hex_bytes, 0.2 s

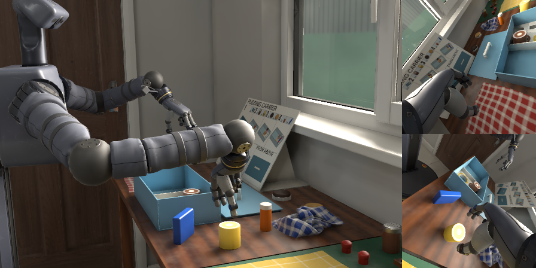R 52 405 1151, 13 99 5, -32 0 95, 74, tips 15 2 124, 24 91 125, 6 91 125, -10 41 66, -21 39 59. L -86 340 1743, 1 100 0, -92 1 39, 53, tips 15 -13 124, 24 -80 125, 6 -81 126, -10 -40 66, -21 -39 60. Base. Camera 508, -1 19 98, 100 3 0

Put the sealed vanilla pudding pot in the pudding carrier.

8027FA8CF80080080039B8008008008008008008008008008008008008008008007FD800806800800800735800800800800800800800800800800800800800800800800800800
